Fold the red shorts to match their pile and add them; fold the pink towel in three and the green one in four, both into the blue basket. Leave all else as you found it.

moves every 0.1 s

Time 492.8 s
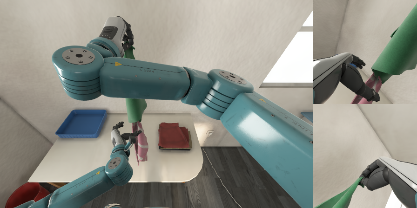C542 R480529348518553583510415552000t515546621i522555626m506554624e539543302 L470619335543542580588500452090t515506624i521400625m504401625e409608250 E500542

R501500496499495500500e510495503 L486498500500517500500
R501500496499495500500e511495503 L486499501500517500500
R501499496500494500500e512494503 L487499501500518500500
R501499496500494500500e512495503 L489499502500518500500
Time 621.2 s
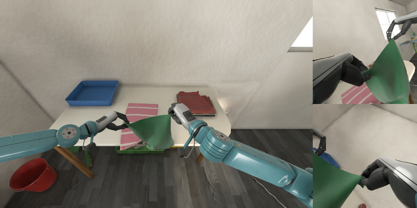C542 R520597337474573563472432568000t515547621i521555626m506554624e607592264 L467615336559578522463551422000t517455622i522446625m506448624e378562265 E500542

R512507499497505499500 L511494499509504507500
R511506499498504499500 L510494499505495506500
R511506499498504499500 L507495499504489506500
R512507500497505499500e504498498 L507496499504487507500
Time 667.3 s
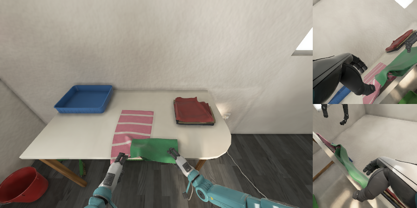C542 R525679325456564563464423553066t515506625i521587625m504587625e586611252 L463651304512577563486564424052t514486624i521420625m504420625e421607195 E500542

R500498502499500499500t500502500i500498500
R501496500499499499500t500505500i500496500
R501494500t501513499i500491500m500495499
R501493500t500501500i500499500m500499500
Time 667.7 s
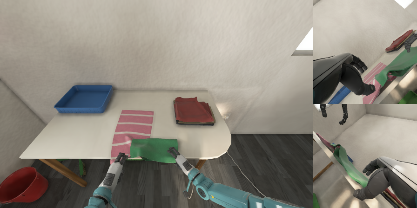C542 R525677326456565562463424553056t515513625i521582625m504585625e588610253 L463651304512577563486564424052t514486624i521420625m504420625e421607195 E500542

R500491500499500500500t500508499i500494499m500495499
R500490499499500499500t499496500i500501500m500498500
R500488499499499499500t500499500i500499500m500498500
R501487499m500498500
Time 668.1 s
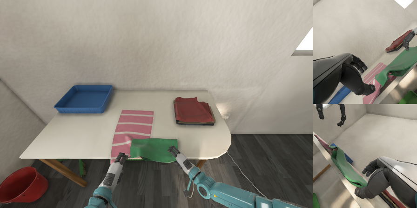C542 R525673325457566561461425554051t515515624i521580625m504581625e593608251 L463651304512577563486564424052t514486624i521420625m504420625e421607195 E500542

R501487499m500498500
R501492499
hold
hold
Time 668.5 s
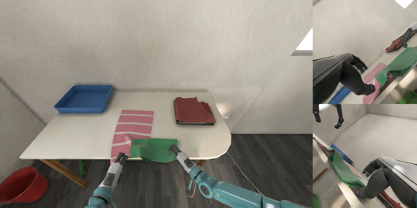C542 R526669325457567561461425554051t515514624i521580625m504579625e596607250 L463651304512577563486564424052t514486624i521420625m504420625e421607195 E500542

R500500500
hold
R500500501
R501500504500499500500
R500500507500498500500
R500500507499498500500
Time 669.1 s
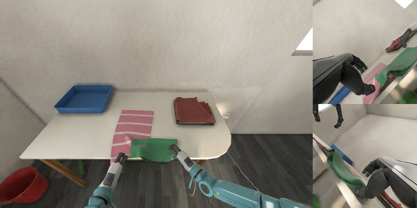C542 R526669327456566560461425554051t515514624i521580625m504579625e596606252 L463651304512577563486564424052t514486624i521420625m504420625e421607195 E500542

R500500507500498500500
R501501507500498500500
R501501507500498500500
R501500508
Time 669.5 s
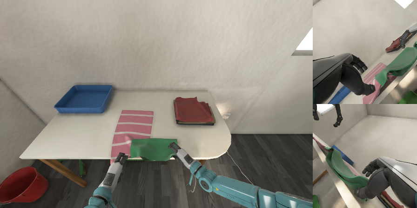C542 R526670330454567559459425553051t515514624i521580625m504579625e595606255 L463651304512577563486564424052t514486624i521420625m504420625e421607195 E500542

R500500507500498500500
R500500507
R500500507500499500500
R500500507500499500500
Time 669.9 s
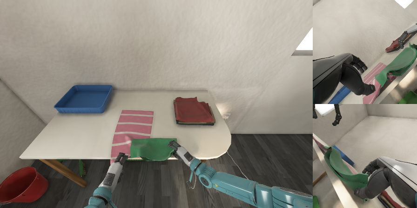C542 R526670332453567558458425552051t516514624i521580625m504579625e594605258 L463651304512577563486564424052t514486624i521420625m504420625e421607195 E500542

R500500507500498500500e498496511
R501500507e499493515
R501500508500499500500e498491518
R501500508500499500500e496490519
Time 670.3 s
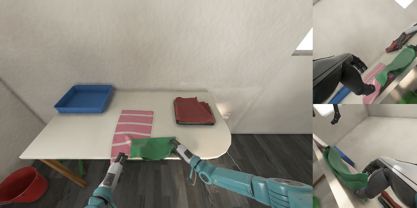C542 R526669335452566557457425551051t516514624i521580625m504579625e593602264 L463650304512577563486564424052t514486624i521420625m504420625e421607195 E500542

R499500507499498500500e494489521
R499500507e492486524
R502500506500499499500e493488520
R503500504e496494510
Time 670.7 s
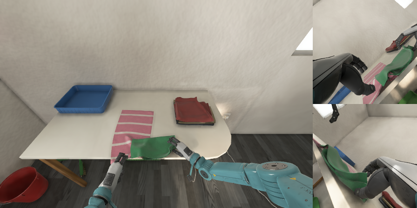C542 R527670338451567556456426550051t516514624i521580625m504579625e590598273 L463651304512577563486564424052t514486624i521420625m504420625e422607195 E500542

Re499499503
hold
hold
hold
hold
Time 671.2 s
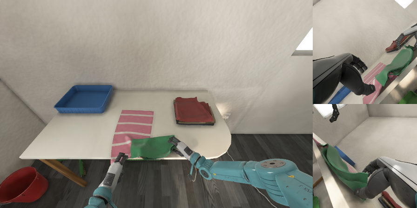C542 R527670338451567556456426550051t516514624i521580625m504579625e590597273 L463651304512577563486564424052t514486624i521420625m504420625e421607195 E500542

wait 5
R500501500t500502500i500499500
R501503499t500510499i500494500m500497500
R501503498t500504500i500495500m500496500
R502503498500501500500t500509499i500494499
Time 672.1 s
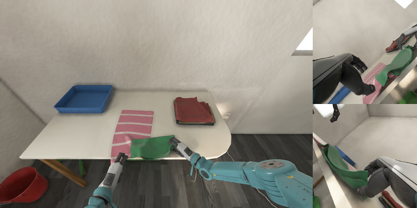C542 R527670338451567556456426550041t516520624i521575625m504576625e590597273 L463651304512577563486564424052t514486624i521420625m504420625e421607195 E500542

R502503499t499500500i500498500
R501503499t499503500i500496500m500496500
R501503499499500499500
R501503499t500503500i500496500m500496500
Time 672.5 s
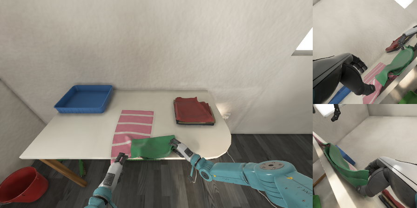C542 R528672337452568555456427551033t515523624i521571625m504572625e589598273 L463651304512577563486564424052t514486624i521420625m504420625e421607195 E500542

R502502499t500503500i500497500m500496500
R501502499500501500500i500496500m500496500
R501502499t500503500i500496500m500496500
Rt500503500i500496500m500496500
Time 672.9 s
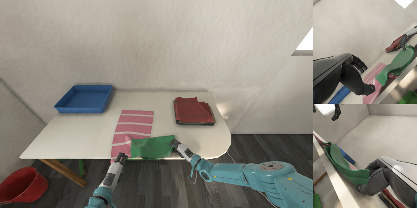C542 R528673337452568556456427552026t515526624i521566625m504567625e589599272 L463651304512577563486564424052t514486624i521420625m504420625e421607195 E500542

R501501499499501499500t500503500i500497500m500496500
Rt500503500i500496500m500496500
R501501500t500503500m500496500
R500501500t499503500i500496500m500496500
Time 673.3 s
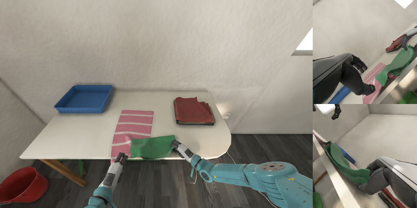C542 R528673337453569556456427553018t516530624i521562625m504562625e590598272 L463651304512577563486564424052t514486624i521420625m504420625e421607195 E500542

R500501499t499503500i500497500m500496500
Rt499503500i500496500m500496500
R501501500499501500500t500504500i500496500m500496500
Rt500504500i500495500m500496500
